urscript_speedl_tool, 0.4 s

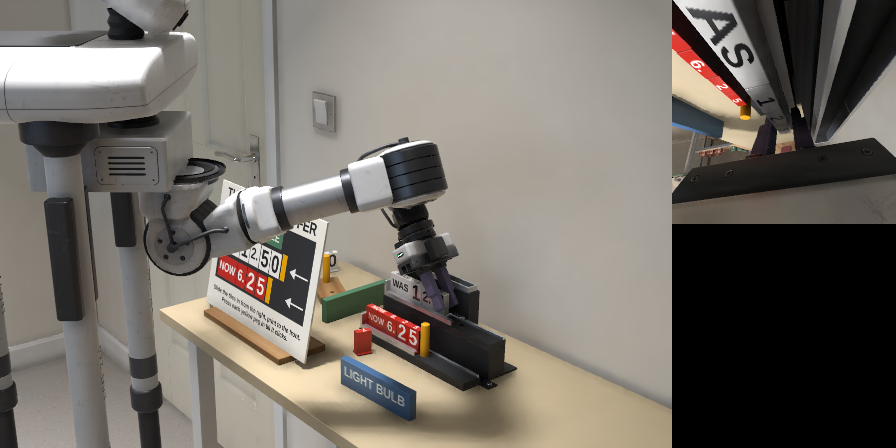R 197 653 1545, 35 81 -47, 80 0 60, 21. Base. Camera 753, 0 31 95, 100 0 0

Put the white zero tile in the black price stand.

speedl(in_tool([-0.070, -0.055, -0.096, 0.00, 0.00, 0.00]), a=5)
rq_move(206)
set_base([0.000, 0.000, 0.000])
